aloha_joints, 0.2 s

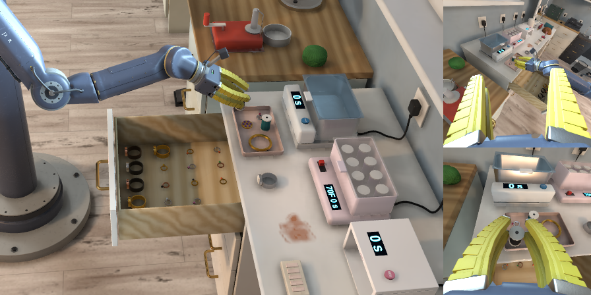R joints 33 15 -32 77 12 -50 -134, 821 -172 253, 88 7 -47, 9 -100 0, 26. L joints 47 45 -49 119 70 -50 -134, 632 103 492, 59 -72 -38, -63 -70 34, 110. Camera 775 -1660 1478, 0 72 -70, 99 8 8
[0.829, 0.792, -0.849, 2.071, 1.221, -0.872, -2.344, 1.00, 0.578, 0.256, -0.566, 1.352, 0.217, -0.879, -2.331, 0.24]

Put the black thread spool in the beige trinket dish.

[0.829, 0.792, -0.849, 2.071, 1.221, -0.872, -2.344, 1.00, 0.595, 0.245, -0.577, 1.291, 0.198, -0.830, -2.335, 0.21]
